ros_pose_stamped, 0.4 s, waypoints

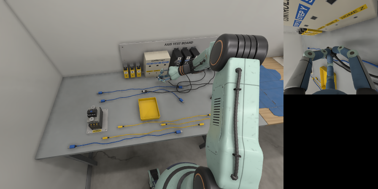R 617 -16 933, 39 67 -64, -51 -42 -75, 10, tips 0 -8 144, 13 6 146, -14 6 146. Base. Head -8 54. Camera 43 200 1542, 58 -8 -81, -14 -99 0
pose: {position: {x: 0.6172, y: -0.0156, z: 0.9326}, orientation: {x: -0.841, y: 0.333, z: -0.063, w: 0.422}}
gripper: {position: 0.0098}
thumb: {thumb_x: 0.0000, thumb_y: -0.0084, thumb_z: 0.1439}
index: {index_x: 0.0135, index_y: 0.0055, index_z: 0.1459}
middle: {middle_x: -0.0144, middle_y: 0.0062, middle_z: 0.1464}
base: {forward: 0.0000, left: 0.0000, turn_left: 0.000}
head: {pan: -0.140, tilt: 0.940}

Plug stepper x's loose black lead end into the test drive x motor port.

pose: {position: {x: 0.6153, y: -0.0295, z: 0.9346}, orientation: {x: -0.721, y: 0.525, z: -0.056, w: 0.448}}
gripper: {position: 0.0006}
thumb: {thumb_x: 0.0000, thumb_y: 0.0036, thumb_z: 0.1368}
index: {index_x: -0.0088, index_y: -0.0051, index_z: 0.1317}
middle: {middle_x: 0.0091, middle_y: -0.0047, middle_z: 0.1317}
base: {forward: 0.0000, left: 0.0007, turn_left: 0.000}
head: {pan: -0.150, tilt: 0.938}
